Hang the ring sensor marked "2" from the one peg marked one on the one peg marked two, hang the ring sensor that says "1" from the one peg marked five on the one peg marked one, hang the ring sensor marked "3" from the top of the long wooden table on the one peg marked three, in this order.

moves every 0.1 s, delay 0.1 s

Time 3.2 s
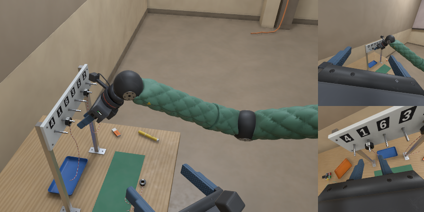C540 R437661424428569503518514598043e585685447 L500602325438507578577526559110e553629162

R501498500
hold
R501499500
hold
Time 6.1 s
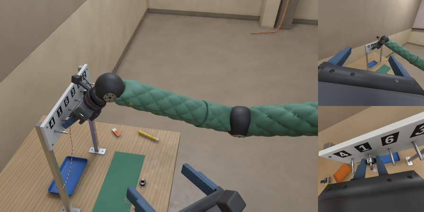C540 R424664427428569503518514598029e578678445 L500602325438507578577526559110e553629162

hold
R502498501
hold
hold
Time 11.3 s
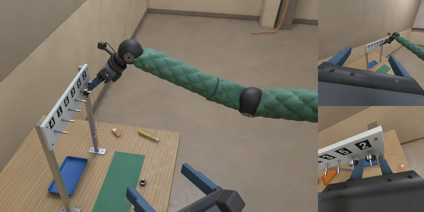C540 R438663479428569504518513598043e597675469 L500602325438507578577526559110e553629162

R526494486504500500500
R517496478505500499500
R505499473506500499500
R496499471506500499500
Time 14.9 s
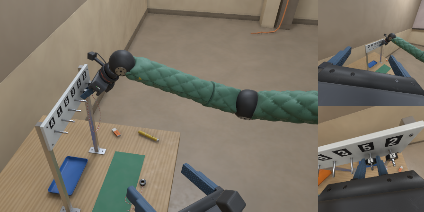C540 R431664467429570513518500598029e588672463 L500602325438507578577526559110e553629162

R502498502
R503498502
hold
hold
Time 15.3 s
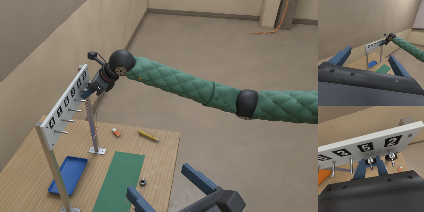C540 R431664467429570513518500598029e588672463 L500602325438507578577526559110e553629162

hold
hold
R509496499
R517495497
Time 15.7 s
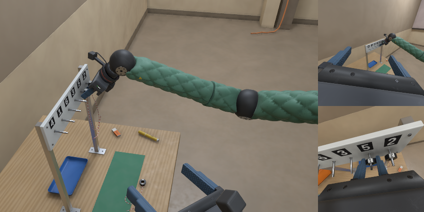C540 R431664467429570513518500598029e589673463 L500602325438507578577526559110e553629162

R524496496
R527498493
R524498483
R516499470e500512490
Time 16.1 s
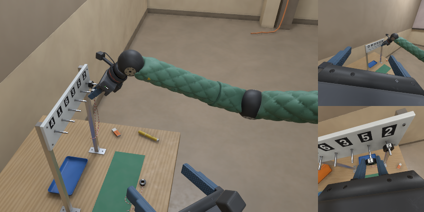C540 R441663464429569513518500598029e596677467 L500602325438507578577526559110e553629162

R506499459e490511482
R499499449
R493499447 L501499499
R491498447
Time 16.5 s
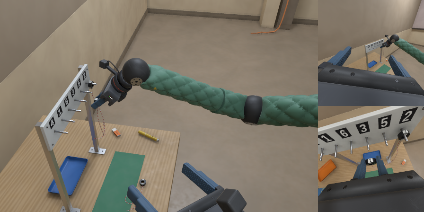C540 R442663446429570513518500598029e592681460 L500602325438507578577526559110e553629162

R490497455
R489497464e480488488
R489498477e483485494
R490498489e486490492 L502498503
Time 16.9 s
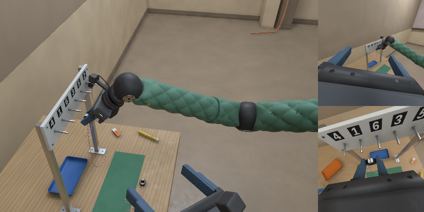C540 R437663427429570513518499598029e585678455 L500602325438507578577526559110e553629162

R494499496e490496491
hold
hold
hold
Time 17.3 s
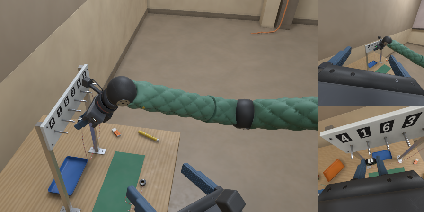C540 R434663425429570513518500598029e583677454 L500602325438507578577526559110e553629162

hold
hold
L502499501
R500499502
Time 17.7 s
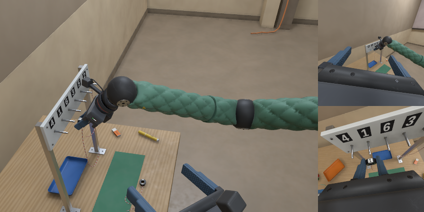C540 R434663425429570513518500598029e583677454 L500602325438507578577526559110e553629162

R495499502
R490498503
R487498503
R487498503
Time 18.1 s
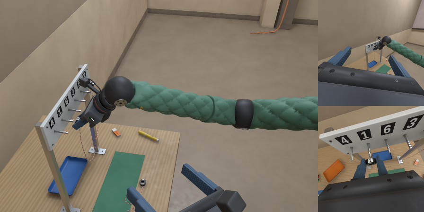C540 R431663426430570513518500598029e581675452 L500602325438507578577526559110e553629162

R487498503
R488499503e488487496
R490500503e490484500
R493499504e491486500
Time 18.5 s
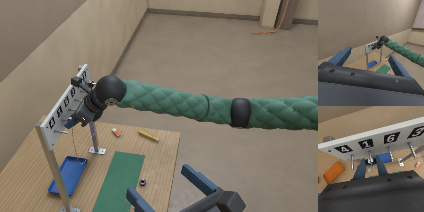C540 R425664427429570513518499598029e578670452 L500602325438507578577526559110e553629162

R497499502e493493496 L502498502
Re494496495
L502498501
hold
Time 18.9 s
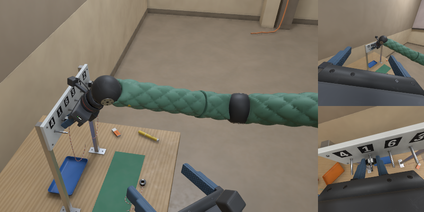C540 R423664428429570513518500598029e577668453 L500602325438507578577526559110e553629162

hold
R502499501500500501514
hold
hold
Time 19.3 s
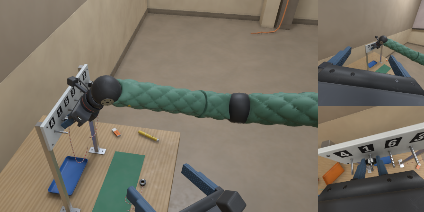C540 R423664427429569513518500598035e577669453 L500602325438507578577526559110e553629162

hold
hold
hold
hold
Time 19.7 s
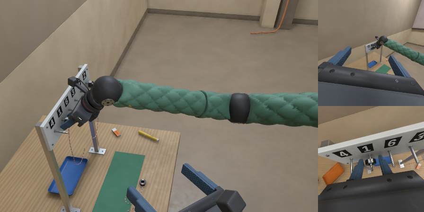C540 R423664427429569513518500598043e577669453 L500602325438507578577526559110e553629162

R512496499499500500505
R523494497
R532494496500499500500
R538497497500496500500
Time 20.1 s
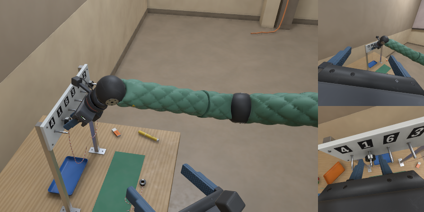C540 R429663426429569512517500598048e582671457 L500602325438507578577526559110e553629162

R543507499500493499500
R545517503500491499500
R542527506500490500500
R538534509499490500500
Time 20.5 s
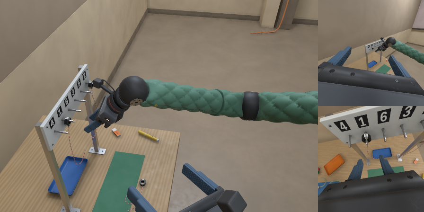C540 R447667426428569505507500600048e598678468 L500602325438507578577526559110e553629162

R534538511499490499500
R532540513500490499500
R530541514500490500500
R529542514500490500500
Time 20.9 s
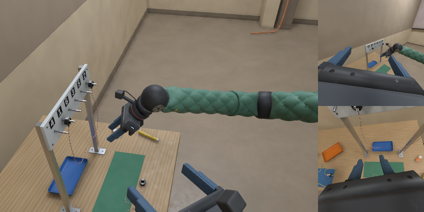C540 R461684431429570495492500600048e616684476 L500602325438507578577526559110e553629162

R527541514500490500500
R526542514499491500500
R525543514499491500500
R524545514500491500500
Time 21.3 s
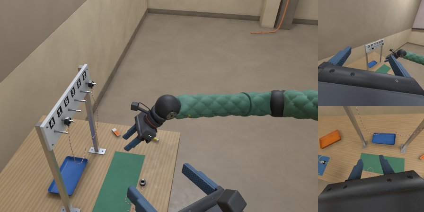C540 R472703437430570485479500598048e632686482 L500602325438507578577526559110e553629162

R522544512500491500500
R521545511500491499500
R521547511500491499500
R518546509500491500500
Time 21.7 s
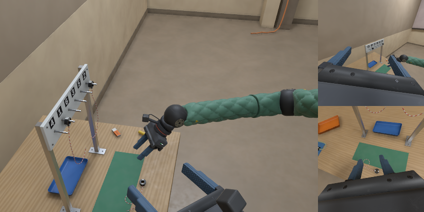C540 R481723442433570475466500594048e642688485 L500602326438507578577526559110e553629162

R516548508500491500500
R512546506500491500500
R507543502500492500500
R502535499500493500500
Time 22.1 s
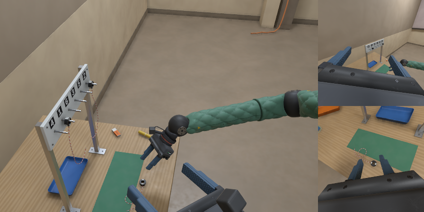C540 R487744445437570466453500588048e646691483 L500602326438507578577526559110e553629162

R499526497500495500500
R498516497
R499507498501499500500
hold
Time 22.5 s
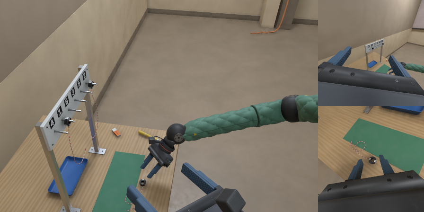C540 R486754444439570463448500585048e644694481 L500602326438507578577526559110e553629162

R501498499500500500500
hold
R501500499
R498507497
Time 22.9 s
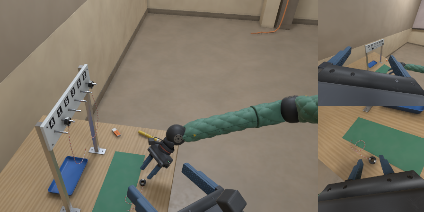C540 R486755444439570463448500585048e643694480 L500602325438507578577526559110e553629162

R495515495
R493519494
R494519496
R495515496
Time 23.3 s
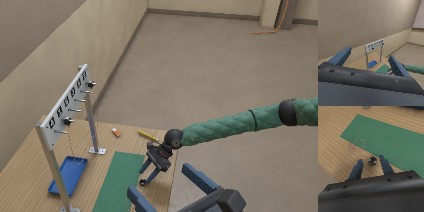C540 R483762442440570463448500585048e640697476 L500602326438507578577526559110e553629162

R497511497
R498507498
R499504498
hold
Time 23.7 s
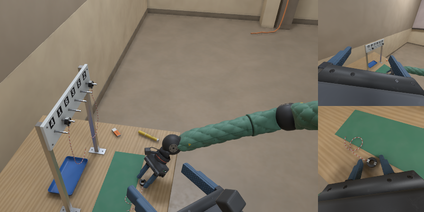C540 R482767441439570463448500585048e638699474 L500602325438507578577526559110e553629162

hold
R501499500500500500475
hold
hold
hold
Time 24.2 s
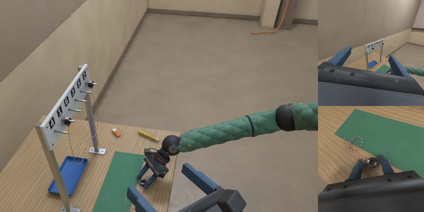C540 R481767441439570463448500585029e638699474 L500602325438507578577526559110e553629162

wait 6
R500499499
hold
hold
hold
